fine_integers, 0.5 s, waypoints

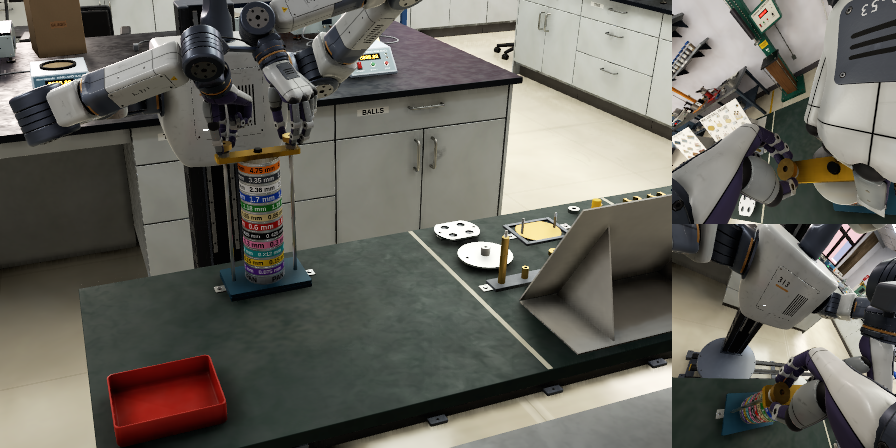R 412 -68 314, 0 0 -100, -87 49 0, 27, tips 15 26 125, 24 67 126, 6 68 126, -10 40 66, -22 39 59. L 409 63 314, 0 0 -100, -91 -41 0, 25, tips 15 -27 125, 24 -66 126, 7 -68 126, -10 -40 66, -22 -39 59. Base. Camera 1772 -300 800, -85 29 -43, 32 95 -1
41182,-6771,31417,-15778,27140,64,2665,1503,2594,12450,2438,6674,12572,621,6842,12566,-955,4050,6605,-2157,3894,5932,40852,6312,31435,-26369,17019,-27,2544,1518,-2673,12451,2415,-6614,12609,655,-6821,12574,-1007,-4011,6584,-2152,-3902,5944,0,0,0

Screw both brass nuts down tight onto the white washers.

41182,-6821,31418,-1592,31379,56,918,1645,4050,12069,2295,6015,12408,628,5970,12296,-952,4057,6086,-2068,3946,5582,40793,6291,31458,-15691,27265,58,810,1538,-4125,12052,2282,-5902,12359,568,-5970,12261,-1002,-4006,6077,-1989,-3907,5432,-1,-58,-6
